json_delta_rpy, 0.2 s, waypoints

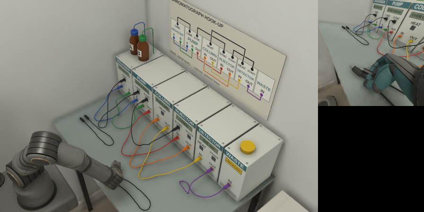R 342 -59 -1, -22 41 -88, 88 47 0, 2, tips 15 27 90, 15 48 91, 5 36 60. Base. Camera 20 -854 1163, 44 59 -68, 79 -61 -1

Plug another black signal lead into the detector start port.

{"arm": {"position": {"x": -0.4, "y": 0.1, "z": 6.8}, "grip": 0.00, "thumb": {"thumb_x": 0.0, "thumb_y": 6.6, "thumb_z": -2.5}, "index": {"index_x": 1.0, "index_y": -6.2, "index_z": -3.0}, "middle": {"middle_x": 0.0, "middle_y": 0.0, "middle_z": -2.4}}, "base": {"forward": 0.0, "left": 0.1, "turn_left": 0.0}}
